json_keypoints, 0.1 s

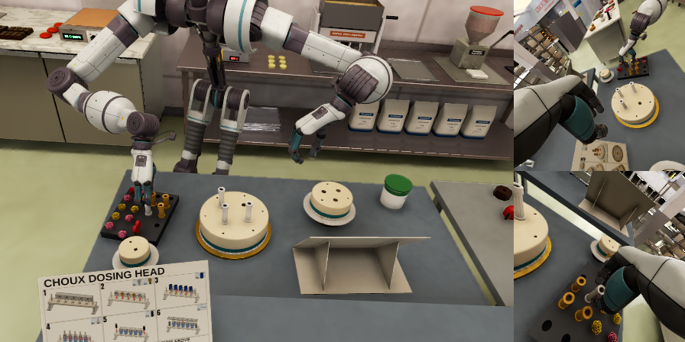R 613 64 110, 0 0 -100, 94 34 0, 28, tips 22 34 153, 30 82 154, 6 82 155. L 492 562 374, 0 0 -100, -71 71 0, 28, tips 21 -34 153, 30 -82 155, 6 -82 155. Base. Camera 1443 704 1021, -76 -23 -61, -35 93 8
{"right": {"points": [613.4, 64.2, 229.5, 591.0, 56.1, 109.5, 635.9, 72.2, 109.5], "thumb": [21.5, 34.2, 153.1], "index": [29.7, 82.1, 154.4], "middle": [5.9, 82.3, 154.6]}, "left": {"points": [491.9, 561.8, 494.2, 474.6, 578.9, 374.2, 508.6, 544.7, 374.1], "thumb": [21.4, -33.7, 152.9], "index": [30.1, -82.3, 155.0], "middle": [5.7, -82.4, 154.6]}, "base": [0.0, 0.0, 0.000]}

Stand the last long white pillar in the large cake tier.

{"right": {"points": [613.4, 64.0, 229.4, 594.6, 57.1, 109.4, 632.4, 70.6, 109.4], "thumb": [21.5, 39.1, 153.1], "index": [29.7, 78.1, 154.4], "middle": [5.9, 77.3, 154.6]}, "left": {"points": [491.9, 561.8, 494.1, 474.7, 578.8, 374.1, 508.6, 544.7, 374.0], "thumb": [21.0, -33.2, 152.8], "middle": [5.8, -82.6, 154.0]}}
